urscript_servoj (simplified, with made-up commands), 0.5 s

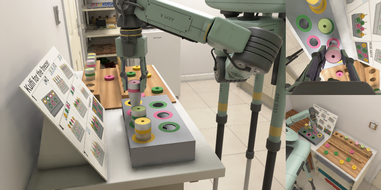R joints -57 111 64 105 62 108 75, 642 -6 1018, 0 0 -100, 75 -67 0, 42. Torso joints 577. Base. Camera 998 686 1296, -45 -81 -37, -86 50 -4
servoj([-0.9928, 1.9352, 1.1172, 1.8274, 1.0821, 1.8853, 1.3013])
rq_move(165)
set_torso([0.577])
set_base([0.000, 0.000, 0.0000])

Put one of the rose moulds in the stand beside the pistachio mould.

servoj([-1.0096, 1.8722, 1.1752, 1.9158, 1.1420, 1.8226, 1.2772])
rq_move(173)
set_base([0.000, 0.000, -0.0001])
